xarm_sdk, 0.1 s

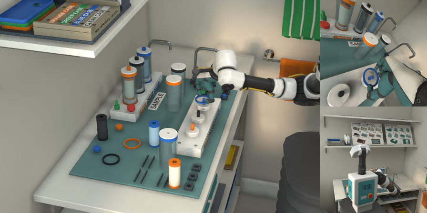R 415 -475 904, 3 1 -100, 50 -86 1, 32, tips 15 15 113, 15 77 115, 7 45 62, -10 43 56, -22 42 51. Base. Camera 373 1238 1889, 10 -85 -51, -99 -11 -1
arm.set_servo_cartesian([415.0, -475.1, 904.0, 179.5, -1.6, 30.2])
arm.set_gripper_position(280)
arm.move_thumb(15.2, 14.5, 113.4)
arm.move_index(15.2, 77.3, 114.8)
arm.move_middle(6.5, 45.0, 62.4)
arm.move_ring(-9.7, 42.8, 55.7)
arm.move_little(-21.9, 41.5, 50.9)
base.move(0.0, 0.0, 0.0)

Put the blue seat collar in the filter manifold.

arm.set_servo_cartesian([415.0, -475.4, 897.1, 179.4, -1.4, 30.2])
arm.set_gripper_position(146)
arm.move_thumb(17.2, 34.5, 108.4)
arm.move_index(18.0, 58.7, 108.4)
arm.move_middle(6.5, 45.0, 62.7)
arm.move_ring(-10.7, 42.5, 55.8)
arm.move_little(-21.2, 40.8, 51.7)
